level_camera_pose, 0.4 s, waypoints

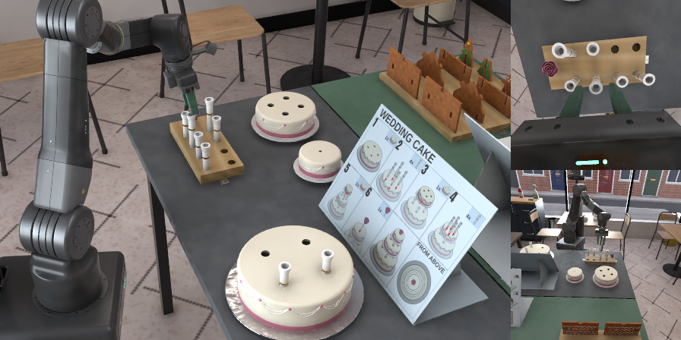R -164 973 1596, 16 98 7, 38 0 -92, 42. Base. Camera 1913, 0 60 80, 100 0 0
R459743649516598507538500408042 B500500500

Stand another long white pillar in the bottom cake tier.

R459751649
